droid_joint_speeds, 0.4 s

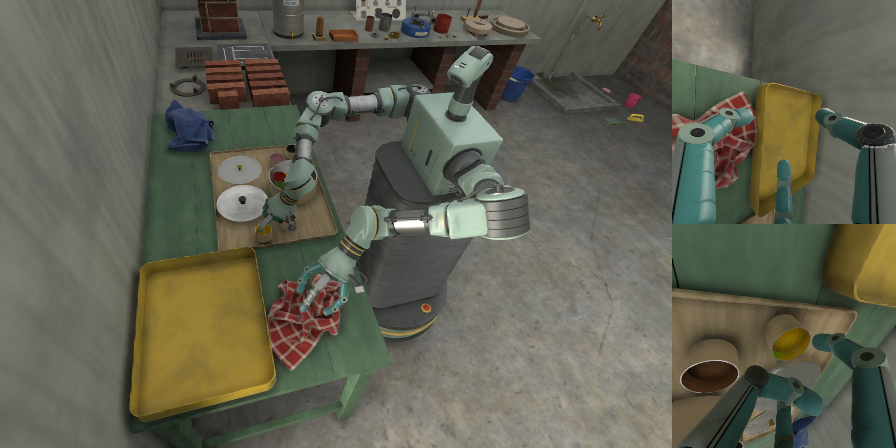R joints 93 2 -112 75 -133 86 -106, 624 3 73, 41 -15 -90, 85 -30 44, 62, tips 0 29 102, 39 22 147, -39 22 147. L joints -38 134 24 113 76 -62 -48, 584 421 256, 64 34 -69, 48 53 70, 80, tips 0 48 147, 42 -24 147, -42 -24 147. Torso joints 303. Base. Camera 717 820 1038, -25 -60 -76, -95 28 9

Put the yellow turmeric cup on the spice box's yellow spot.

[-0.02, -0.07, 0.00, -0.12, 0.03, 0.00, -0.05, 0.56, 0.000, 0.000, 0.000, 0.000, 0.000, 0.000, 0.000, 0.000, 0.000, 0.00, 0.00, 0.00, 0.00, 0.00, 0.00, 0.00, 0.43, 0.000, 0.000, 0.000, 0.000, 0.000, 0.000, 0.000, 0.000, 0.000, 0.000, 0.000, 0.000, 0.000]
